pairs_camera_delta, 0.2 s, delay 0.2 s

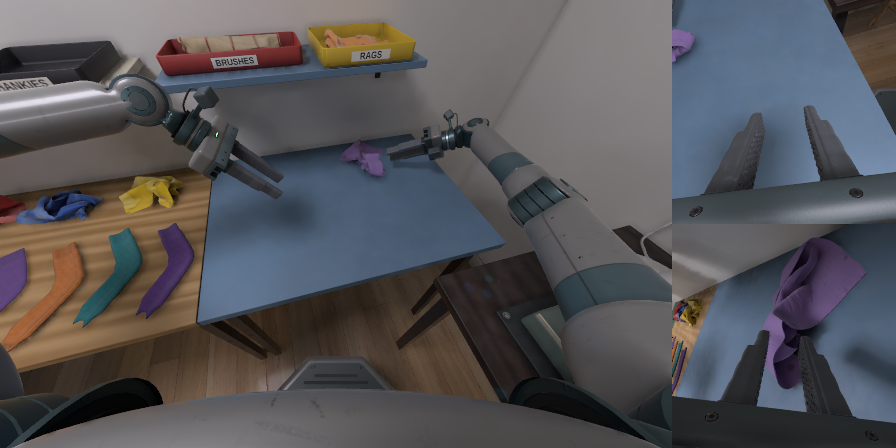R 202 -252 812, -87 10 48, 49 26 84, 33. L -141 -92 526, 66 41 63, 9 78 -62, 44. Base. Head 0 52. Camera 547, 0 -62 -79

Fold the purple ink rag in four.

R: position x=-28 y=+2 z=+10 | L: position x=+0 y=+0 z=+0 | base forward=+0 left=+0 turn_left=+0.0 | head pan=+0.0 tilt=-0.1
